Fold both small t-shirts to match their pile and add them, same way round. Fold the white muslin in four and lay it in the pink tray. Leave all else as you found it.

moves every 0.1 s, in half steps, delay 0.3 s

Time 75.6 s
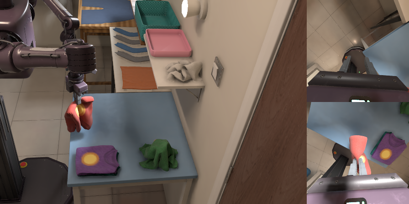C539 R434746540499600500568500427006e452644477 L405768634500600500585500447041e355661676

hold
hold
hold
hold
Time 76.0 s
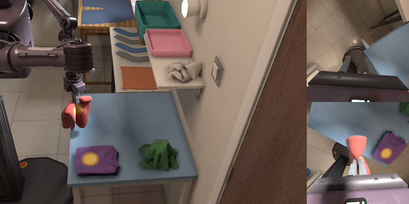C539 R432746540500600500569500427006e452644477 L403768634500600500585500447041e354661676

hold
hold
R509496493500494498500
R523494485500490498500
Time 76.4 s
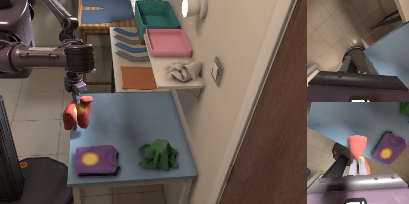C539 R432746540500600500568500427006e452644477 L403768634500600500585500447041e354661676

R536492477499484496500
R545490471499478494500
R548490467499476494500
R550490465499476492500
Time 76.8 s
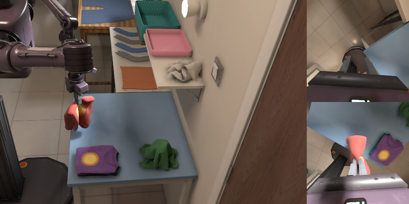C539 R437745537502600500574498432006e451642474 L403768634500600500585500447041e354661676

R550492465499474492500
R550492465499474494500
R550494463499476494500
R548494463499476492500
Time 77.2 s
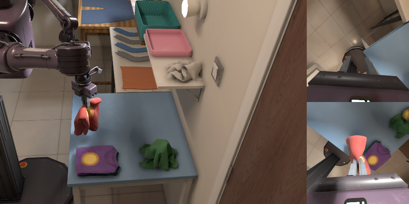C539 R448743530507600500585494447006e448640465 L403768634500600500585500447041e354661676

R546496463499476492500e483490469
R547498461499474494500
R549498461499474494500
R547498461497474493500e484518461
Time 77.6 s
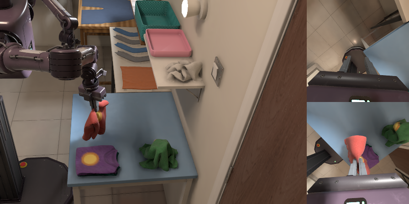C539 R459742523512599501593489464006e444638457 L403768634500600500585500447041e354661676

R545498459495474491500e485522465
R545500459495474491500e485522467
R545500459497474493500e483524467
R543502456497474493500e484516475
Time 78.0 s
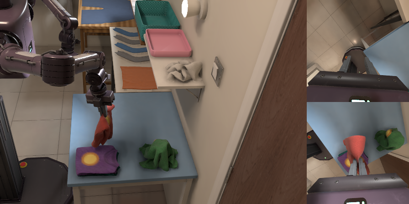C539 R470742514517599502597484483006e440640449 L403768634500600500585500447041e354661676

R541502456495474491500
R541502460495476491500e485514477
R531502469497480495500e489516482
R520502477499486496500e492512489
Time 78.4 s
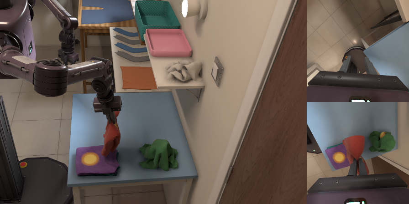C539 R480743505522598503598478503006e436643443 L403768634500600500585500447041e354661676

R510500487e497506495
Re502506500
hold
R498498500500498500500
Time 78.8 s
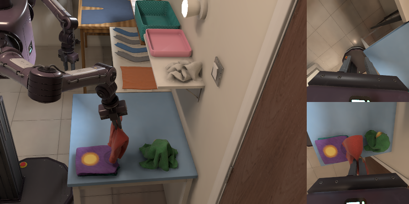C539 R486743500524597504596476514006e434646439 L403768634500600500585500447041e354661676

R498498500
R498498498500500500500
hold
hold
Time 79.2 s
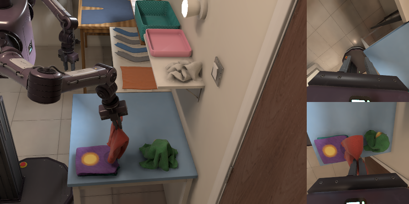C539 R486743500524597504596476515006e434646439 L403768634500600500585500447041e354661676

hold
hold
hold
hold
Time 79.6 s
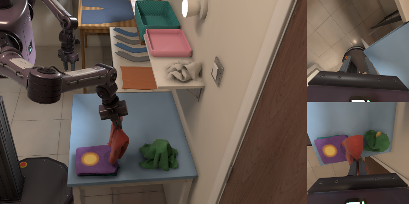C539 R486743500524597504596476514006e434646439 L403768634500600500585500447041e354661676

hold
hold
hold
hold
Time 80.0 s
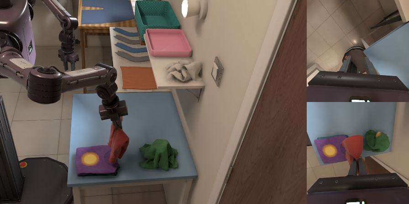C539 R486743500524597504596476514006e434646439 L403768634500600500585500447041e354661676

hold
hold
hold
hold
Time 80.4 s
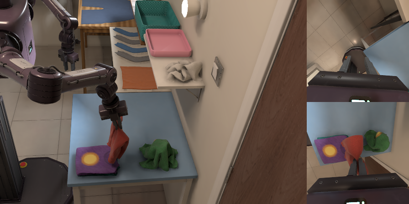C539 R486743500524597504596476514006e434646439 L403768634500600500585500447041e354661676

R500500510500500498500
R504500523501500496500
R508500538501500494500
R513502549501500492500
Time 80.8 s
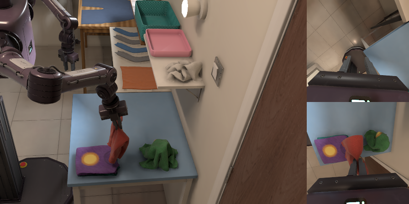C539 R486743501524597504596475514006e434646440 L403768634500600500585500447041e354661676

R514502553501498492500
R514502553501498492500
R514504553502500490500
R512504554502500490500
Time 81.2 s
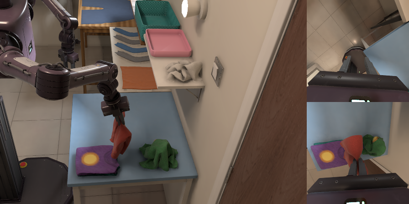C539 R489744511529596504595471514006e440647446 L403768634500600500585500447041e354661676

R512506554502500490500
R512506553501500492500
R512506553501500492500e522502550
R512506553501500492500
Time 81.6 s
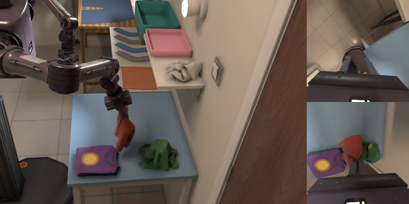C539 R492745523535593505592464514006e446648456 L403768634500600500585500447041e354661676

R512506553501500492500
R510508554503500494500
R510510554503498494500
R510512552501498492500
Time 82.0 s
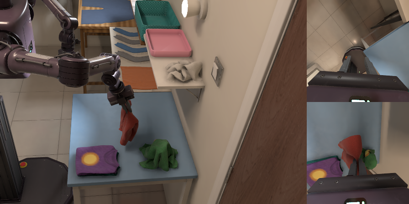C539 R495747535540591505590460513006e451649467 L403768634500600500585500447041e354661676

R508512550501500492500
R507512548501500494500
R506508537501500494500
R502506525
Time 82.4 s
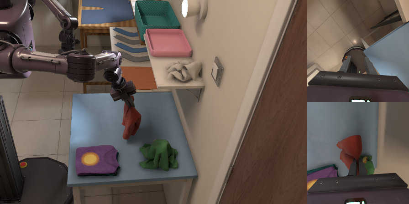C539 R498750547544590507589455513006e454653478 L403768634500600500585500447041e354661676

R494508511501500496500
R486510500501500496500
R477516494503500494500
R471522491503500492500
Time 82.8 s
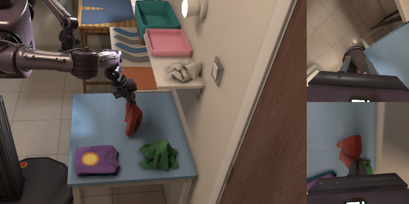C539 R499752554547588507587453513006e454655484 L403768634500600500585500447041e354661676

R467524491502500490500
R467522493501500492500
R464522494501500494500
R463520492501500494500
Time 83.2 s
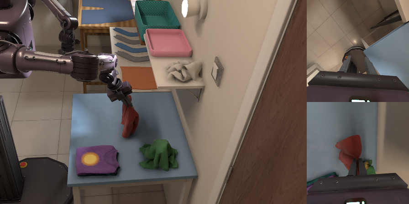C539 R493757553551585508585448512006e454657483 L403768634500600500585500447041e354661676

R463518492501500492500
R463520492501500494500
R463520492501500494500
R465520492501500494500
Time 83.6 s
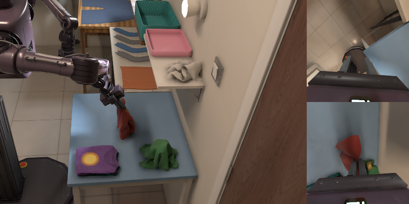C539 R486762552555583509582444512006e454661483 L403768634500600500585500447041e354661676

R464522494
R464522494501500496500
R467524493
R467526493
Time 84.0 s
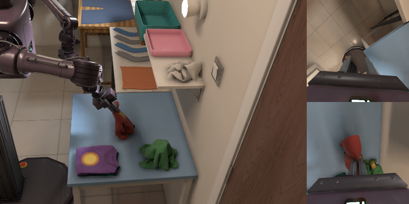C539 R478767551558581509580441512006e454665484 L403768634500600500585500447041e354661676

R467524493500500498500
R467526493
R468526495501500496500
R468526495
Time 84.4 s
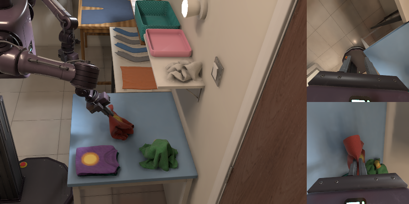C539 R471773549559580509579440512006e454669486 L403768634500600500585500447041e354661676

R469526493
R469528493500500498500
R471530493501500496500
R473528494
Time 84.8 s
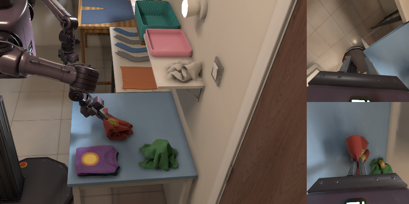C539 R464779549561579509578439512006e453675488 L403768634500600500585500447041e354661676

R471528493500500498500
R470530495501500496500
R470530495
R471530493
